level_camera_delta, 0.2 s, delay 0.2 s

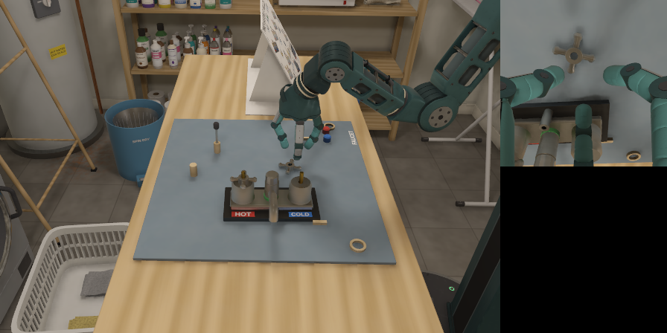R 116 596 879, 1 100 0, 84 -1 -54, 44, tips 0 -30 152, 27 15 152, -26 15 152. Base. Camera 680, 0 60 80, 100 -1 0

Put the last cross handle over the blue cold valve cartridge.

R500533521501495501490t500506498i494496499m506496499 B500500500
